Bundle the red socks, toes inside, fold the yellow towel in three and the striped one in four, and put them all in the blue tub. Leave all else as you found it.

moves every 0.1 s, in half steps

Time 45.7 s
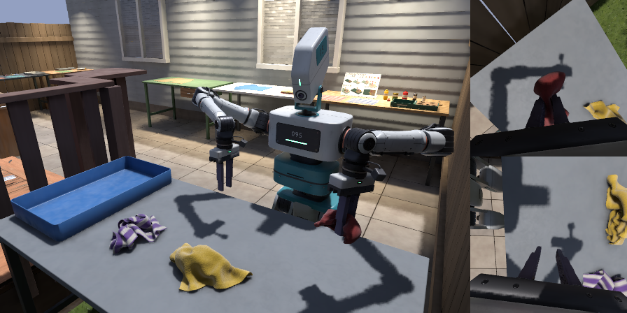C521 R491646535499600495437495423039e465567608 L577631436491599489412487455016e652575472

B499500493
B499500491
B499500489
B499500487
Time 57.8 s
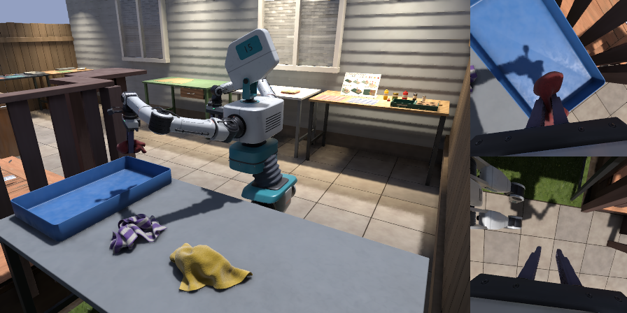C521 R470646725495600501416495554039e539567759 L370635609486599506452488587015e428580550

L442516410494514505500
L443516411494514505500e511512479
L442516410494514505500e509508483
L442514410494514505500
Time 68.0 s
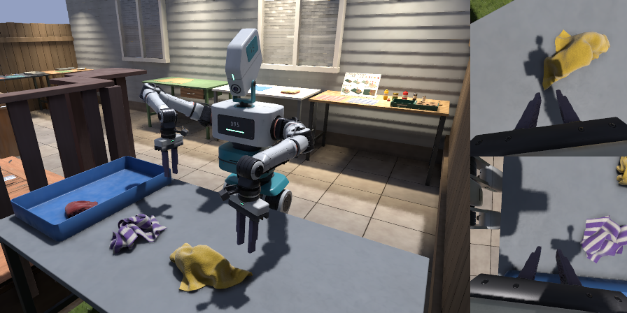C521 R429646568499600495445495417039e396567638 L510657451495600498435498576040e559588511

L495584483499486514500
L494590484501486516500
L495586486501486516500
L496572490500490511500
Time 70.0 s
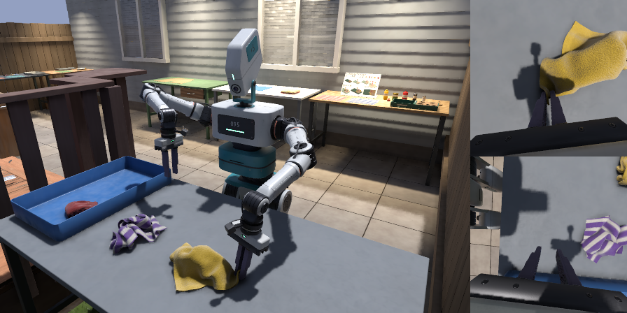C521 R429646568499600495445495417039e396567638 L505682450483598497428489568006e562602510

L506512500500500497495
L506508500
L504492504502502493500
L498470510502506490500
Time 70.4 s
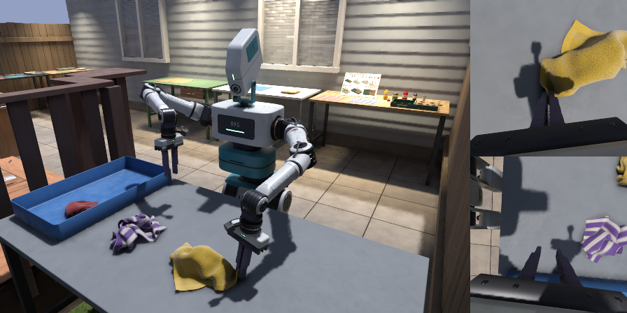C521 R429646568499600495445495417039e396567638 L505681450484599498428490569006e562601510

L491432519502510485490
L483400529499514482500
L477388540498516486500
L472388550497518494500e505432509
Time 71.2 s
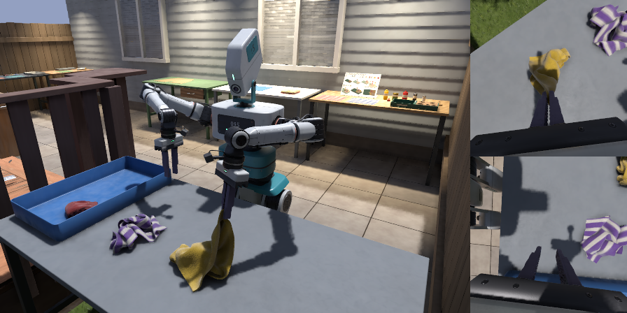C521 R429646568499600495445496417039e396567638 L492637473484598489450501586005e569578513

L454402575485526519500
L454402575484526518500
L454402575482524516500e520460519
L456402573482524516500e513458520
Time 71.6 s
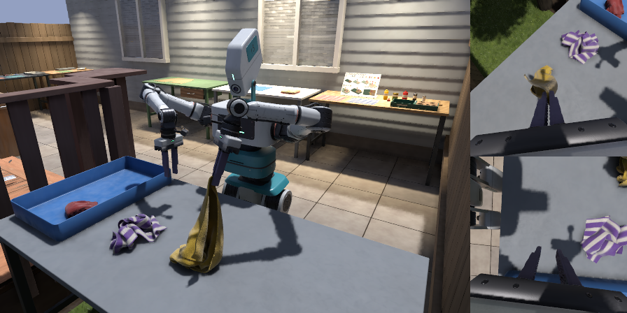C521 R429646568499600495445496417039e396567638 L482615489469593480466508594005e575570517

L457402575481524518500
L456402573480522516500
L457400569478524517500
L462396565478526517500
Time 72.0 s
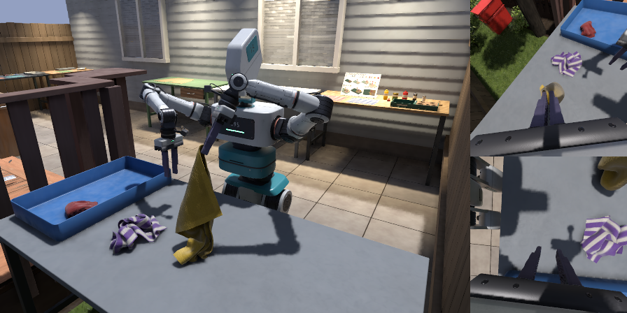C521 R429646568499600495445496417039e396567638 L473593505453584472481521596005e576561521

L466390558477528519500
L471386551474528522500e508470523
L473384547472528523500e509472522
L473382547471526521500e503474519
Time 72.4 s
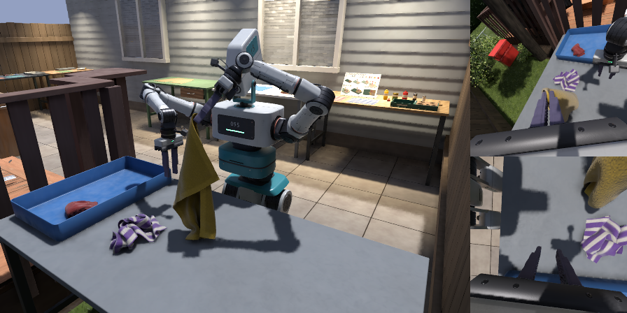C521 R429646568499600495445495417039e396567638 L467568516435569469496538592005e577555526

L473386544471524521500e498476518
L473396541472522520500e496480517
L480422532478516515500e498484513
L488448519485510511500
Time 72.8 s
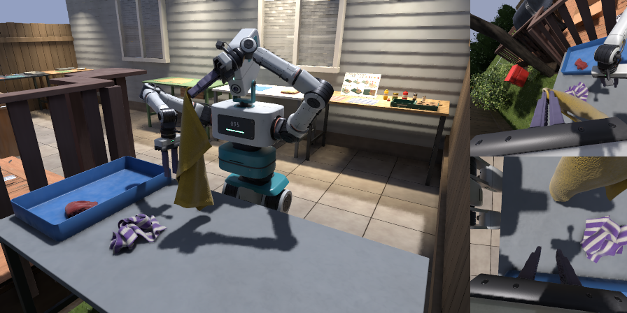C521 R429646568499600495445495417039e396567638 L462548524423555467502554584005e576550529

L494474508
hold
hold
L500502500497500500500
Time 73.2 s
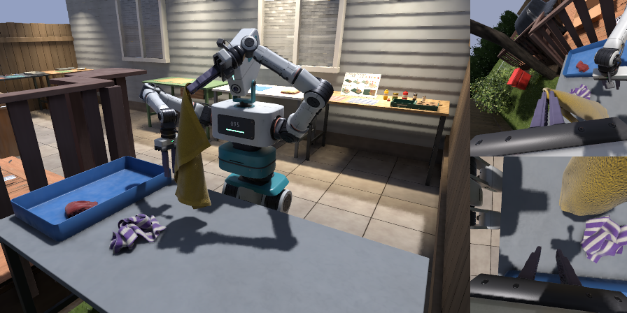C521 R429646568499600495445495417039e396567638 L461546525422553467502555584005e576549530

hold
hold
hold
hold
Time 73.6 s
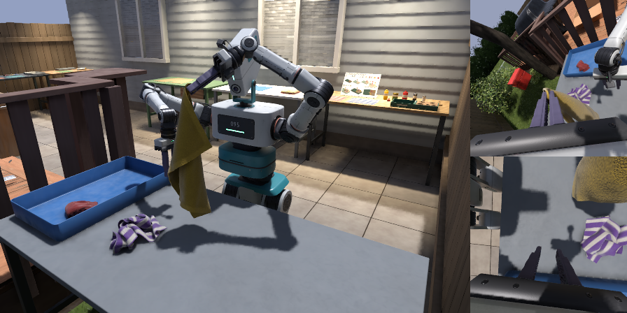C521 R429646568499600495445495417039e396567638 L461546525422553467502556583005e576549530

hold
hold
hold
hold
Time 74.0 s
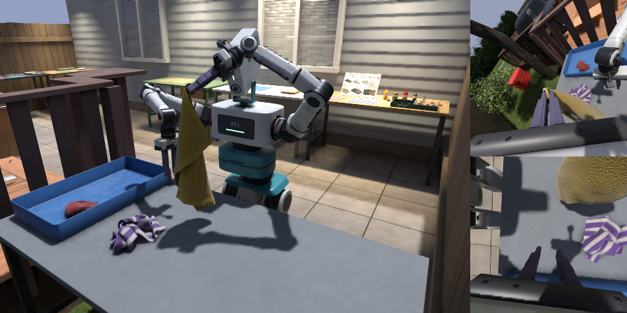C521 R429646568499600495445495417039e396567638 L461546525422553467502556583005e576549530

hold
hold
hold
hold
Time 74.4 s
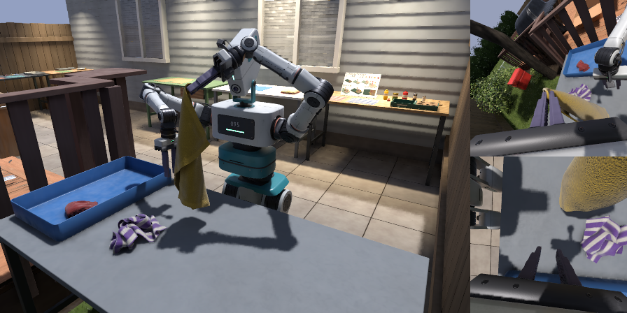C521 R429646568499600495445495417039e396567638 L461546525422553467502556583005e576549530

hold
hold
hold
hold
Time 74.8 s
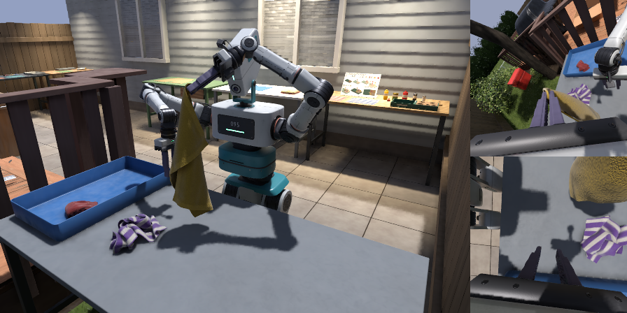C521 R429646568499600495445495417039e396567638 L461546525422553467502556583005e576549530

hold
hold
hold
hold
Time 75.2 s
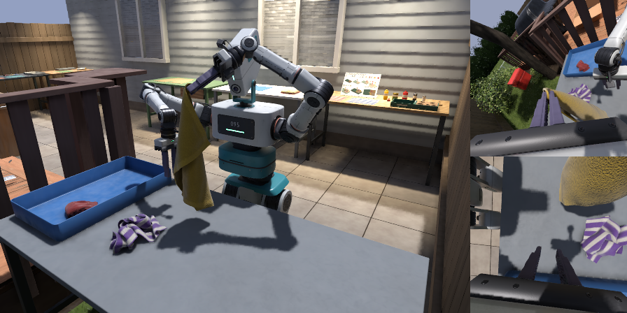C521 R429646568499600495445495417039e396567638 L461546525422553467502556583005e576549530

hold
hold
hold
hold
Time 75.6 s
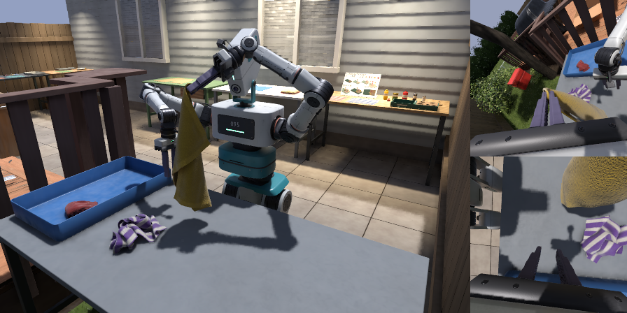C521 R429646568499600495445495417039e396567638 L461546525422553467502556583005e576549530

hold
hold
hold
L512506492499500499500
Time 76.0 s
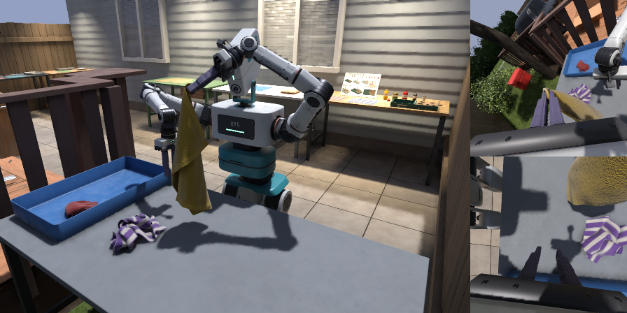C521 R429646568499600495445495417039e396567638 L461546525422553467502556583005e576549530

L525516483497500494500
L541530471496498490500
L554540461495494486500
L564548455495494483500
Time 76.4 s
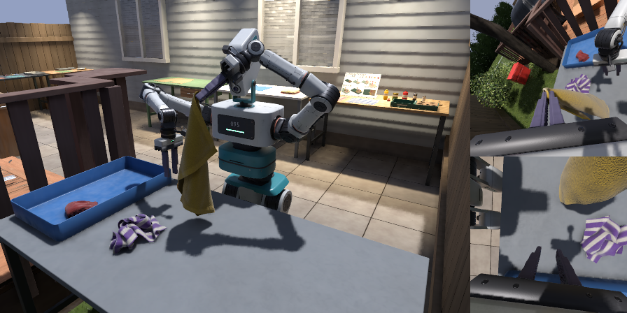C521 R429646568499600495445495417039e396567638 L470552519426557464504557582005e582553528

L568550453497494481500
L570552452497494481500
L568552453495494480500e541524500
L567552452497494481500e540522502
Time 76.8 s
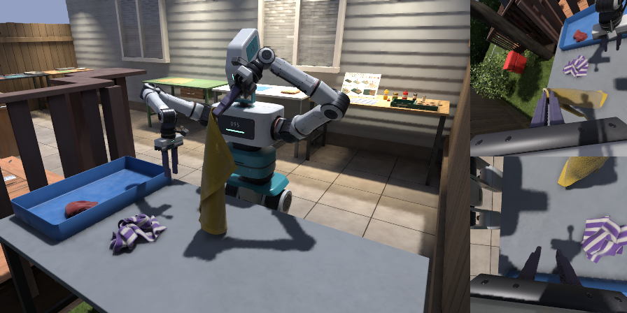C521 R429646568499600495445496417039e396567638 L487565507437566459509559580005e591559527

L567552452498494480500
L567554452501496480500
L566554453502496479500
L567554455502496479500
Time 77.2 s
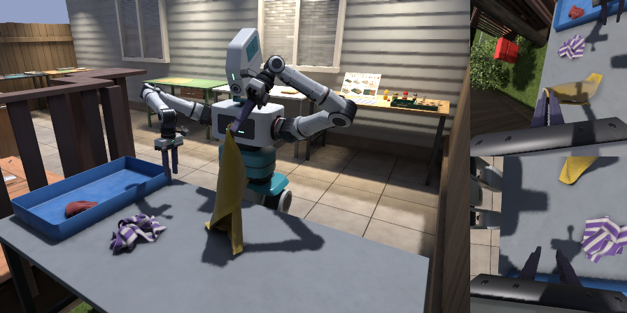C521 R429646568499600495445495417039e396567638 L501577496449575457515556581005e598566526

L567554455501496480500
L566554453501496480500
L566554453502496479500
L564552455502496482500e522520507
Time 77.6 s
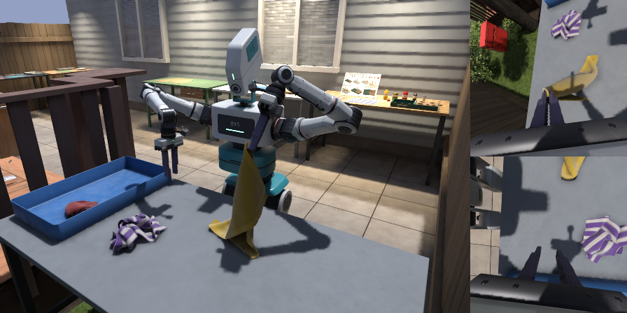C521 R429646568499600495445495417039e396567638 L516589486462582457520552583005e604572526

L558548460501496483500
L545536469501498486500
L529522479502498490500
L513510491
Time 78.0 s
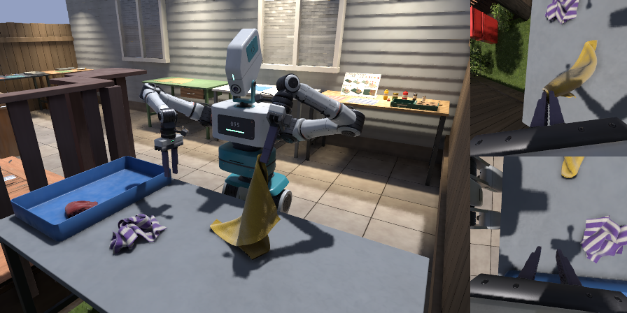C521 R429646568499600495445495417039e396567638 L525596480470585458523550584005e607576527

hold
hold
L500500500
hold
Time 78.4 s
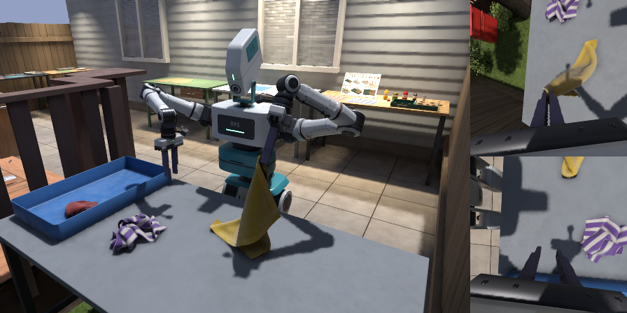C521 R429646568499600495445495417039e396567638 L525596480470585457523550584005e608576527

hold
hold
hold
hold
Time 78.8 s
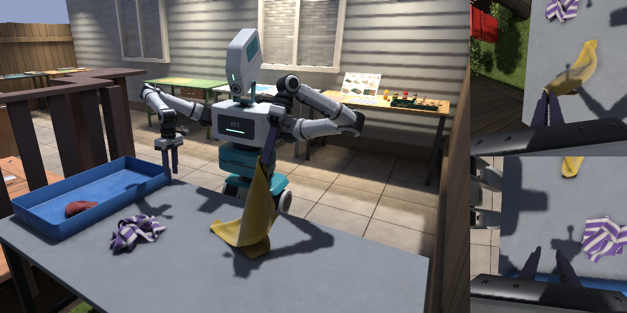C521 R429646568499600495445495417039e396567638 L525596480470585457523550584005e608576527

hold
hold
hold
hold
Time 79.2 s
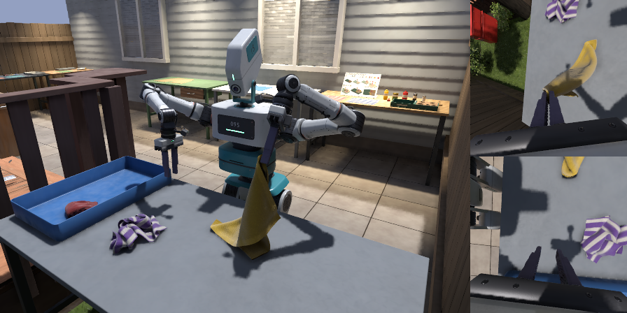C521 R429646568499600495445495417039e396567638 L525596480470585457523550584005e608576527

hold
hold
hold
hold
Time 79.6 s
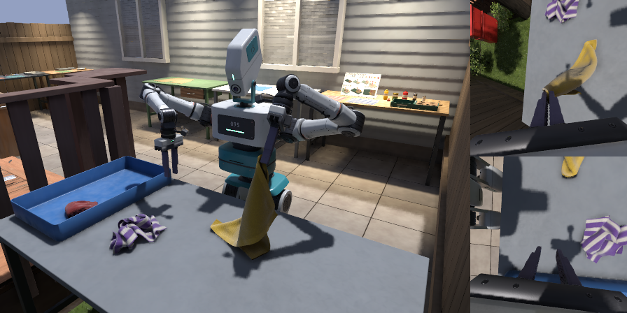C521 R429646568499600495445495417039e396567638 L525596480470585457523550584005e608576527

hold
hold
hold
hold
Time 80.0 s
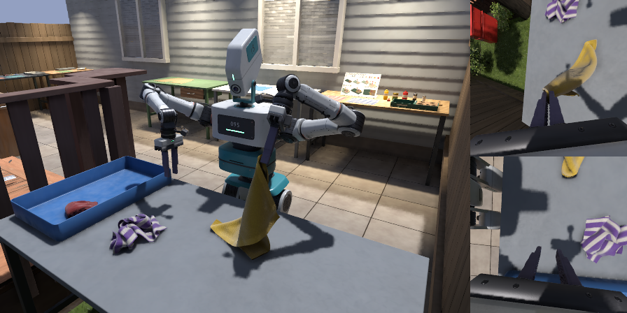C521 R429646568499600495445495417039e396567638 L525596480470585457523550584005e608576527

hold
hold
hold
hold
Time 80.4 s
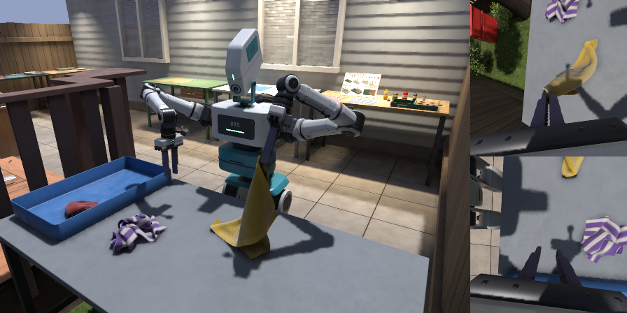C521 R429646568499600495445495417039e396567638 L525596480470585457523550584005e608576527

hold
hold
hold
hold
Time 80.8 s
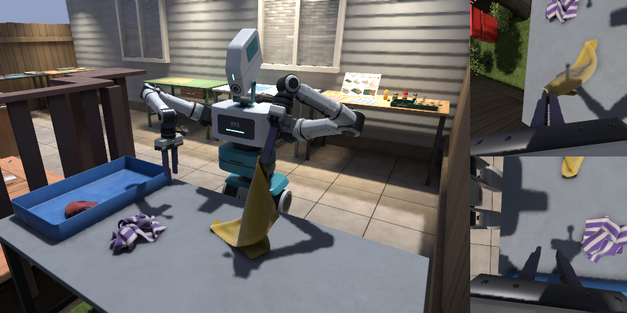C521 R429646568499600495445495417039e396567638 L525596480470585457523550584005e608576527

R513506491
R531512477501500499497
R551522458503500500500
R570530444503502500500
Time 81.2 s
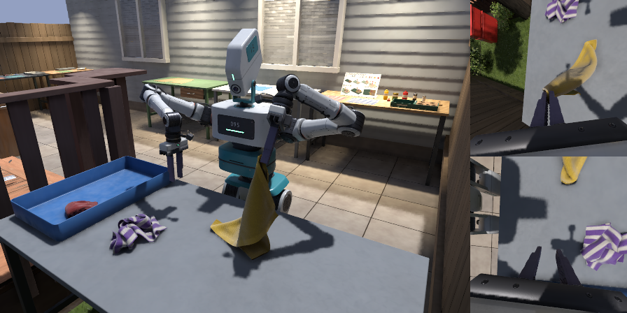C521 R438650562499600497444497417036e399567629 L525596480470585457523550584005e608576527

R582536436504502499497e548500399
R586538431e558506398
R588538430500502500500e564514404
R588538430e569520412
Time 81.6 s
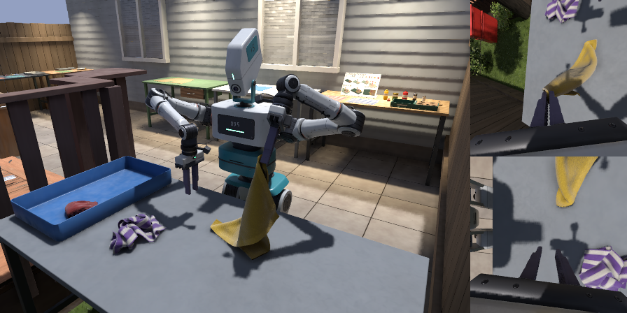C521 R457658547499600500443499418035e411569606 L525596480470585457523550584005e608576527

R588538430496500501500
R586536431494500503500 L500498500500502500500
R582534433493502504500
R576532438493502504500
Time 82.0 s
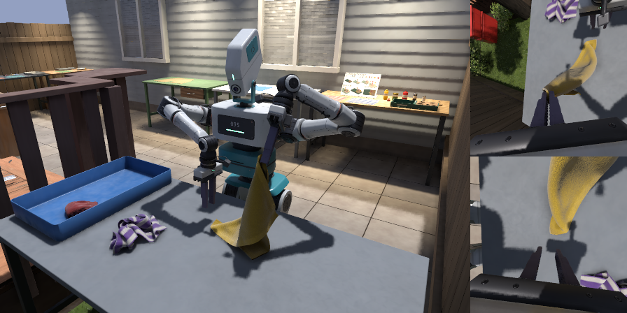C521 R476666532497600497443496418035e429575590 L525596480470585458523550584005e608576527

R557526453493500501500
R537516469494500500500
R515506484 L499500501
hold
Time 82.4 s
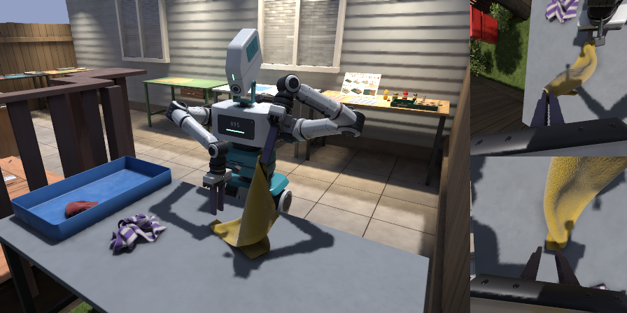C521 R483669527496600495443493418035e438579584 L525596480470585458523550584005e608576527

hold
R500500500
hold
hold
hold
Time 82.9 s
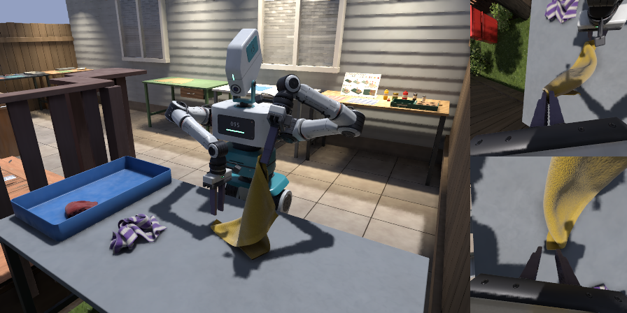C521 R483669527496600494443493418035e438579584 L525596480470585458523550584005e608576527

hold
hold
hold
R499520496500498500500
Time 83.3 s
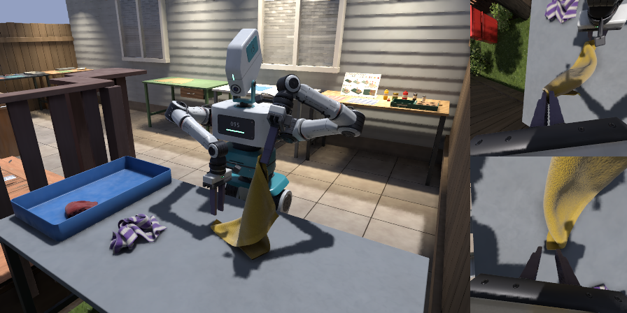C521 R483670526496600494443493418035e438579584 L525596480470585458523550584005e608576527

R499542493500496500500
R500556494500496500500
R499558496500496500500
R500546497
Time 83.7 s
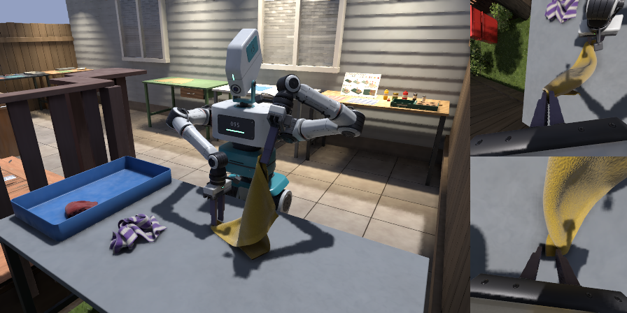C521 R483682525497600495445494417035e439586582 L525596480470585458523550584005e608576527

R499530499499500501483
R496514496
R492514491500500500465
R489514485503500500500
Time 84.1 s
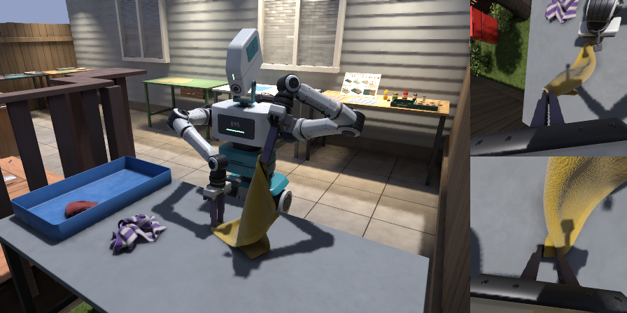C521 R482683523496600492445491417023e439587581 L525596480470585457523550584005e608576527

R486514485
R497514500
L500500500
R501514504
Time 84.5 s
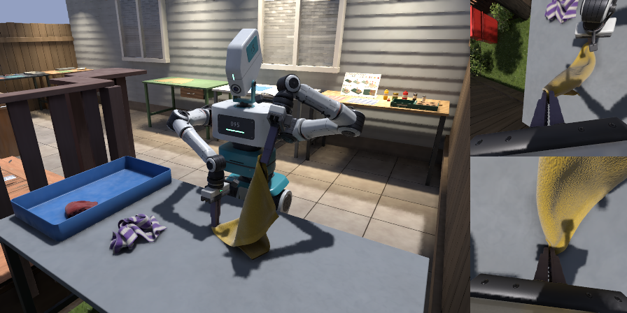C521 R481682522496600493445492417003e440588581 L525596480470585457523550584005e608576527

hold
hold
hold
R496498504501500499500 L499504496500502497500
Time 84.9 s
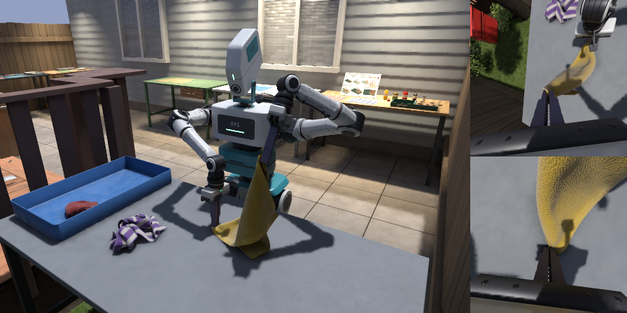C521 R480682522496600493445492417003e440588581 L525596480470585457523550584005e608576527

R490478504 L499506493
R479444501499500499500 L498510489502504496500
R472414499497500497500e471448524 L499512487502508493500
R468400497496500496500e468442530 L498514486500508492500
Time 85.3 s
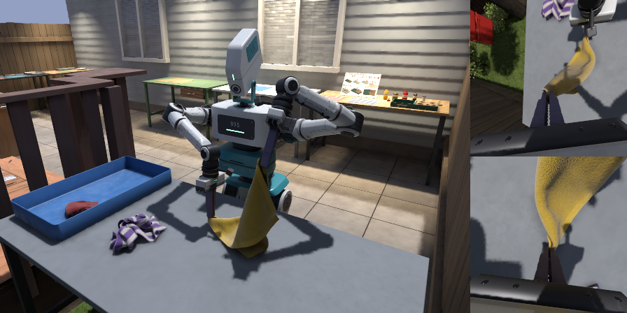C521 R476669522498600491445492417003e435581585 L525598478472587460528548583005e606576526

R465396497496500496500e469446531 L498516483499508493500
R466396499496500496500 L498516483500508494500
R463398498497500497500 L501516483500508494500
R456404497494500500500 L498514480500508492500
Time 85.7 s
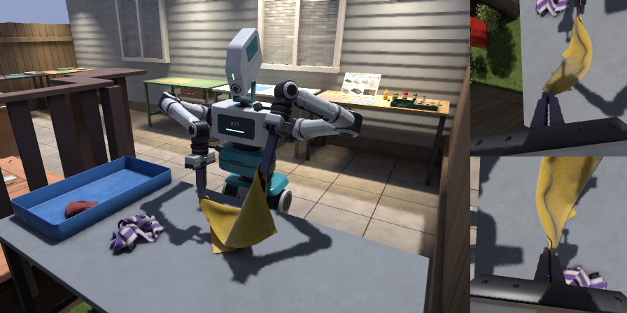C521 R467646521501599488445490417003e428570592 L524602474474588461535546581005e605576525

R445410496492500500500 L497514473500508492500
R431422496489500502500 L496512466500506494500
R418432494487500504500 L497510462499506496500
R411438492484500504500 L497510459499506493500
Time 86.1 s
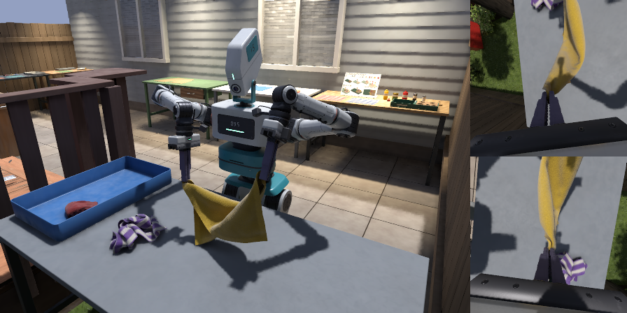C521 R454631521500598480445483418003e420564601 L524604467476589463540544580005e601576523

R408440492483500505500 L495510456499508493500
R408440492481502506500 L495510456497508494500
R410440493483502508500e473484547 L496508457497506494500
R413442493484500506500e477488543 L497508459499506496500
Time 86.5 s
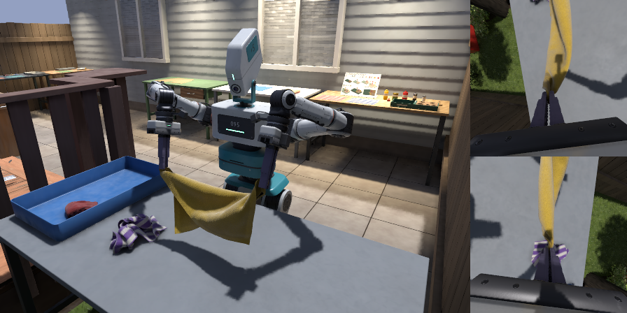C521 R434617519496594467446470421003e412561612 L523606458478590463546543578005e595575520

R418446494486500505500 L496508460499506496500
R438460495489502502500 L497506470499504496500
R462474497491502502500 L498504483499504496500
R480488499 L500500492
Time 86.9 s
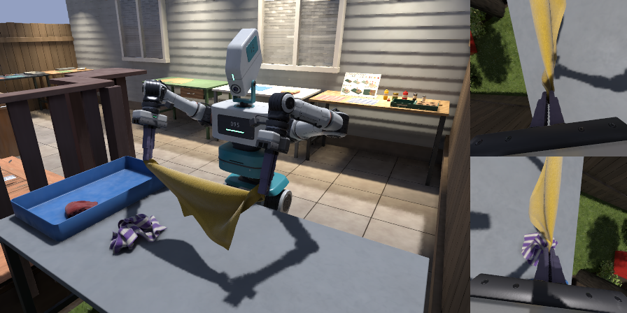C521 R420608518494591459446462425003e409561618 L522608451479591464550542576005e591575519

R494496500
hold
L500500500
hold
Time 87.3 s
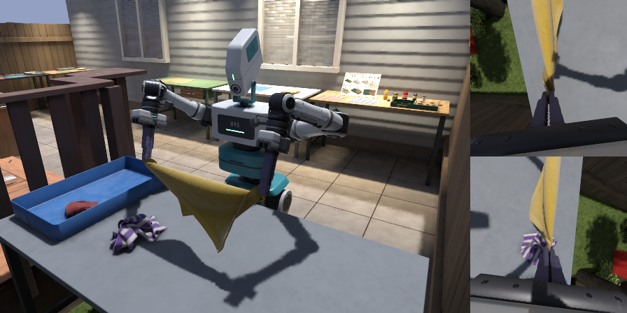C521 R419608518493591459446462425003e408560618 L522608451479591463550542576005e591575519

hold
hold
hold
hold
